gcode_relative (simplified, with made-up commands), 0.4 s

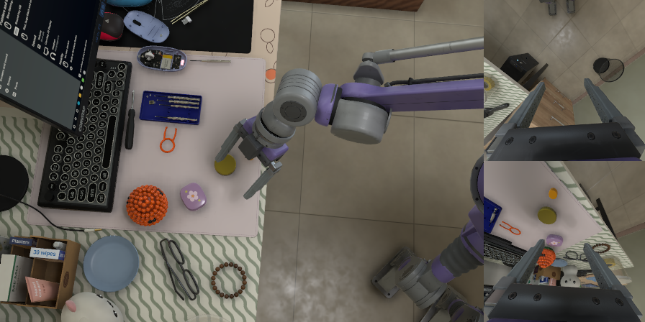R 280 -583 90, 51 -9 -86, 17 99 0, 80. L 489 -12 227, 0 0 -100, 0 100 0, 80. Camera 452 -414 1054, -20 -18 -96, -69 73 1

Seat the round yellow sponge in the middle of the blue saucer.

T1 G91 G1 X-11.9 Y-36.2 Z-34.0 A-0.3 B-0.5 C0.2 S80.0
